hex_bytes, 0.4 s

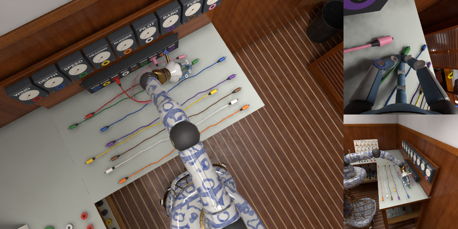R 72 1151 438, 67 57 49, 74 -42 -53, 0, tips 0 -7 148, 5 3 149, -8 7 148. Base. Camera 2018, 0 98 18, 100 0 0

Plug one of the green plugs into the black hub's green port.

83181D7D8800800800FFF80080981081680981980B7F1819800800800
